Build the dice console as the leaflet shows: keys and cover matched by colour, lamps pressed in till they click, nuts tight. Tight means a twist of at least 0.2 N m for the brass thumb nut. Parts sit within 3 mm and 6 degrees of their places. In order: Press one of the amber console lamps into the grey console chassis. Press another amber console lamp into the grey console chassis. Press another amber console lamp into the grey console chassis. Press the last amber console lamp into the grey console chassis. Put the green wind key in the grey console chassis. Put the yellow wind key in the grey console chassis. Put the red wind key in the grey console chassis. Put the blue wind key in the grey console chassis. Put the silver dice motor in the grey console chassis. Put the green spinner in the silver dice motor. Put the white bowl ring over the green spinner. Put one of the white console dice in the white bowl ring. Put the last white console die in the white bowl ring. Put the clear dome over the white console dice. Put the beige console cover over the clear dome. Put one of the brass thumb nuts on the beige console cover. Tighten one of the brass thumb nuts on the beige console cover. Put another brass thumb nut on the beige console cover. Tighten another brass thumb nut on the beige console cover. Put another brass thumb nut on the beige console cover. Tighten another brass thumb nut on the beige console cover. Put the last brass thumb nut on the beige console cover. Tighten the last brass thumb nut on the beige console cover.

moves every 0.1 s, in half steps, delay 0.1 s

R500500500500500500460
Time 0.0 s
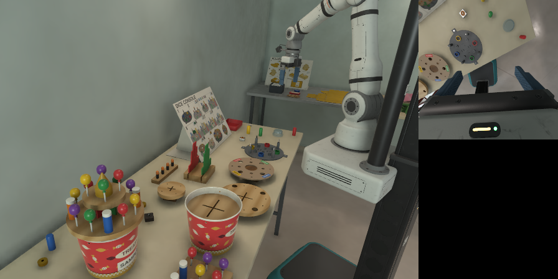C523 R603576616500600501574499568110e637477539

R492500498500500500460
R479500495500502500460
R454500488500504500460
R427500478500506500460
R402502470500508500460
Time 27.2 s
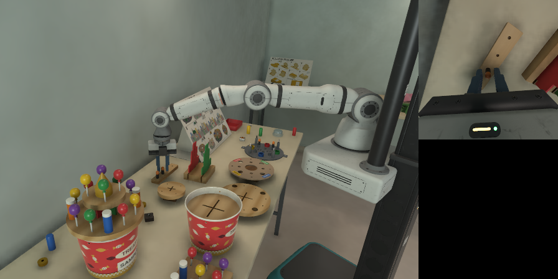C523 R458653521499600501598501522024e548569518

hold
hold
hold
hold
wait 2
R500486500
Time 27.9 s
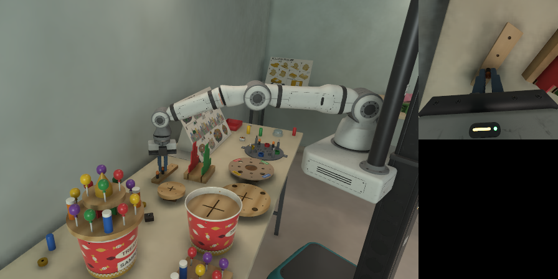C523 R458653521499600501598501522011e548569518

R500468500
R503438503
R508412508
R518392520
R534386532
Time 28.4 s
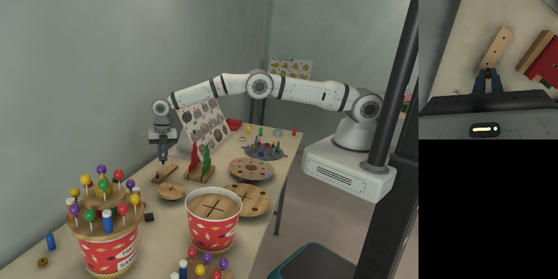C523 R459639522499600501598501522011e549559518

R551394546
R567408556
R584428566
R593444568
R604460568
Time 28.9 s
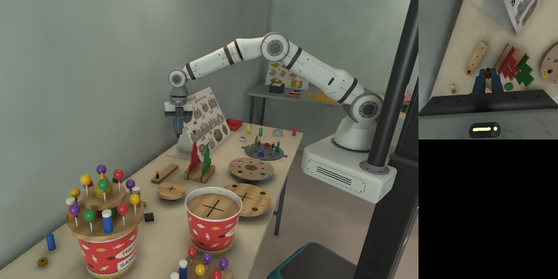C523 R476615536499600501598501522011e560526524

R608474567
R613488564
R613498562
R616504559
R616510557
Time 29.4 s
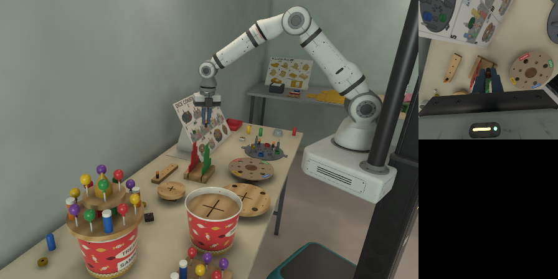C523 R505611553499600501598501522011e579503532

R617518553
R616524551
R617528547
R617532545
R617538543
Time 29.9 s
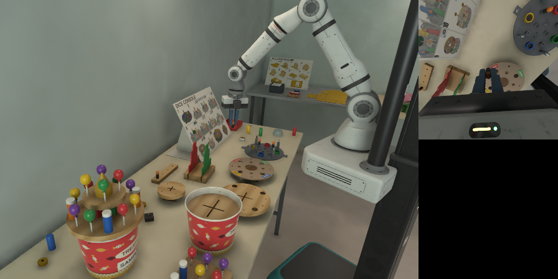C523 R535617567499600500598501522011e594493538

R616544540
R613548538
R611554535
R608562532
R600568529
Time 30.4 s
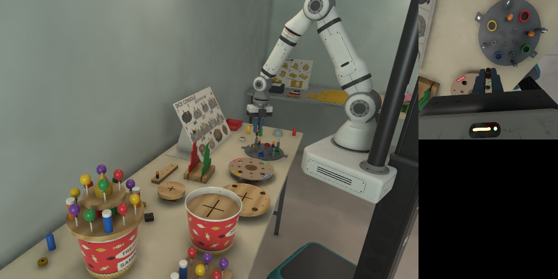C523 R566630577499600500598501522011e603491547

R583572523
R564572516
R537558508
R516540504
R506520499
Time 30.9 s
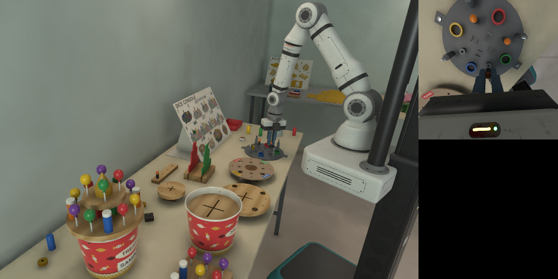C523 R582647582499600500598500522011e601499562

R502506500
hold
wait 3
R498502500
R497506497
R497506497
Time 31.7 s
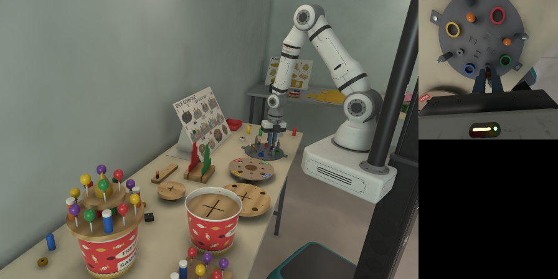C523 R583649582499600501598500522011e600501564

R498506500
R500506500
R500508500
R500508500
R500510500
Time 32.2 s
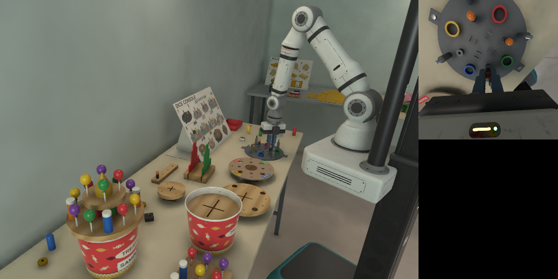C523 R582651581500600501598500522011e599502564

R500512500
R500514500
R500518500
R500518500
R500514500
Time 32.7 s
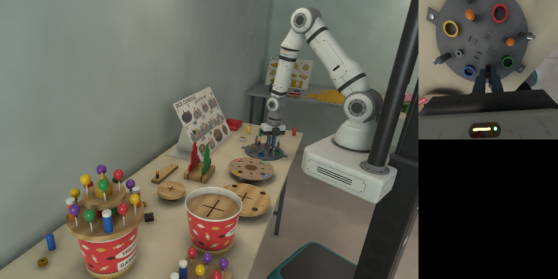C523 R582653581499600501598501522011e597504566

hold
hold
R500504500
R500498500
R500496500
hold
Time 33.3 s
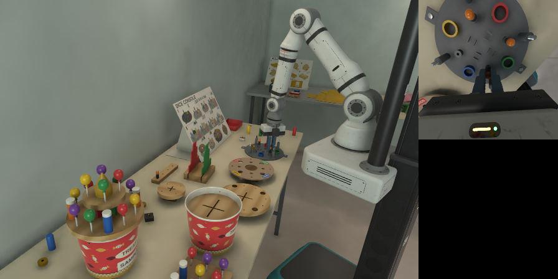C523 R582653581500600501598500522011e597504566

hold
R500500500
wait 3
R500500500500500500510
R500500500500500500508
hold
hold
R500494500
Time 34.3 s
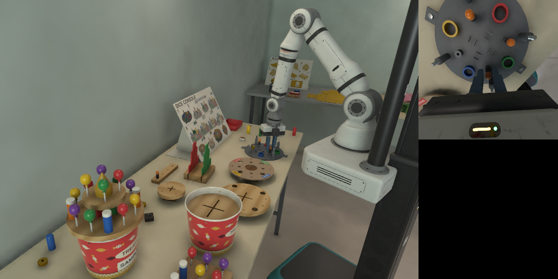C523 R582653581500600501598500522019e597504566

R500482500
R502466502
R506448510500498500500
R515438524500496500500
R529442552500492500500
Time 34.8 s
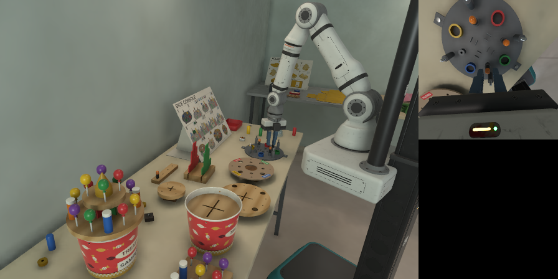C523 R583645583500600501597500523019e602499562

R542452579500488500505
R550466595498486500500
R553480600500486498500
R555490601500484498500
R554498596500484500500
